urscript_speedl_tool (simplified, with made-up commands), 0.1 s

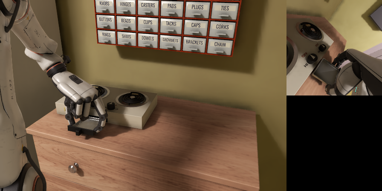R -203 462 735, -3 99 -12, 95 -1 -31, 79, tips 21 16 177, 34 117 178, 9 117 178, -14 61 79, -31 59 72. Base. Camera 505, 0 43 90, 100 0 0

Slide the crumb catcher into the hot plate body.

speedl(in_tool([0.026, 0.002, -0.009, -0.04, -0.10, -0.02]), a=5)
rq_move(134)
set_thumb([0.000, 0.000, 0.000])
set_index([0.000, 0.000, 0.000])
set_middle([0.000, 0.000, 0.000])
set_ring([0.000, 0.000, 0.000])
set_little([0.000, 0.000, 0.000])
set_base([0.000, 0.000, 0.00])
